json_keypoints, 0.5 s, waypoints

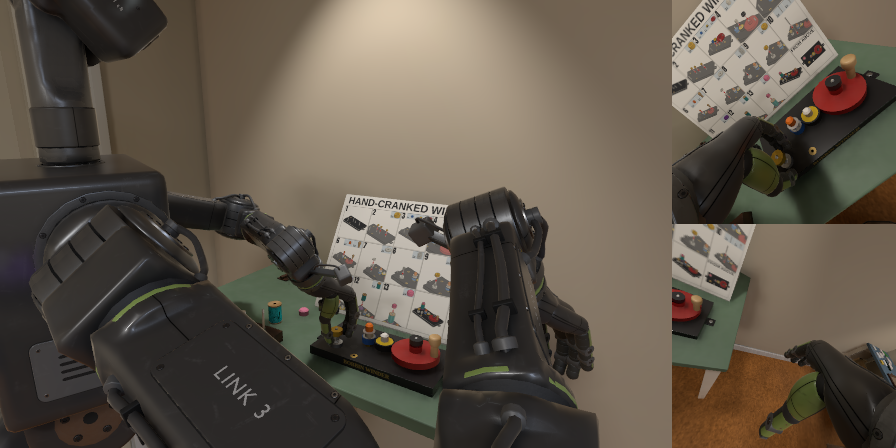R 434 -331 968, -1 0 -100, 100 1 -1, 96, tips 15 -12 123, 21 106 124, 4 106 125, -13 107 122, -28 104 102. L 421 49 852, 0 0 -100, -96 -29 0, 32, tips 14 -25 124, 24 -69 125, 6 -76 127, -9 -40 66, -21 -39 60. Base. Camera 17 -590 1264, 52 82 -24, 85 -53 -1
{"right": {"points": [435.2, -331.1, 1087.5, 376.1, -331.2, 968.0, 492.1, -330.6, 967.0], "thumb": [15.0, -12.1, 123.1], "index": [21.1, 105.7, 124.2], "middle": [4.0, 106.4, 125.3], "ring": [-12.5, 106.7, 121.6], "little": [-28.1, 104.4, 102.2]}, "left": {"points": [421.1, 49.0, 972.2, 395.8, 41.8, 852.3, 445.6, 56.9, 852.2], "thumb": [14.5, -25.4, 124.0], "index": [23.8, -69.3, 125.4], "middle": [5.7, -75.6, 126.5], "ring": [-9.4, -39.9, 66.3], "little": [-20.9, -39.4, 59.9]}, "base": [0.0, 0.0, 0.000]}

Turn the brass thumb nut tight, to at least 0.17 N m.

{"right": {"points": [433.5, -331.4, 1087.8, 374.6, -331.5, 968.2, 490.6, -330.8, 967.4], "thumb": [14.9, -12.0, 123.1], "index": [21.1, 105.6, 124.3], "ring": [-12.6, 106.7, 121.6], "little": [-28.2, 104.3, 102.2]}, "left": {"points": [427.9, 67.4, 972.2, 404.3, 60.8, 852.4, 450.0, 74.2, 852.1], "thumb": [14.8, -25.1, 124.0], "index": [23.7, -68.1, 124.9], "middle": [6.6, -67.5, 124.4], "ring": [-9.5, -39.8, 66.3], "little": [-20.7, -39.4, 59.9]}, "base": [0.0, -0.5, -0.001]}
